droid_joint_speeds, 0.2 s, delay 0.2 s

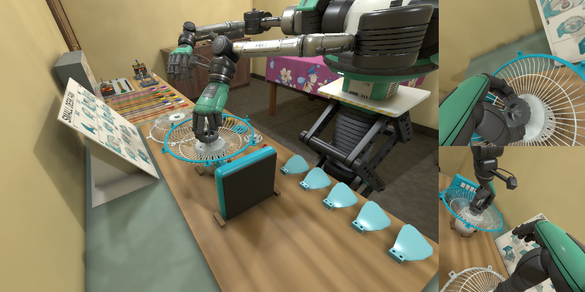R joints 88 83 -82 89 143 -53 -66, 529 -355 1036, 25 33 -91, 55 72 42, 96, tips 15 -12 123, 21 106 124, 4 106 125, -13 107 122, -28 104 102. L joints 97 -5 -95 62 56 -91 98, 584 -81 955, 0 0 -100, -86 -51 0, 43, tips 14 -16 124, 24 -75 125, 6 -74 126, -10 -43 56, -22 -42 51. Torso joints 257. Base. Camera 773 372 1246, -36 -74 -57, -87 48 -9

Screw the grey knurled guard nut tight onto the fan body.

[0.00, 0.00, 0.00, 0.00, 0.00, 0.00, 0.00, 0.00, 0.000, 0.000, 0.000, 0.000, 0.000, 0.000, 0.000, 0.000, 0.000, 0.000, 0.000, 0.000, 0.000, 0.000, 0.000, 0.00, -0.07, -0.01, -0.10, 0.02, -0.04, -0.07, 0.71, 0.000, 0.000, 0.000, 0.000, 0.000, 0.000, 0.000, 0.000, 0.000, 0.000, 0.000, 0.000, 0.000, 0.000, 0.000, 0.000, 0.000, 0.000, 0.00]
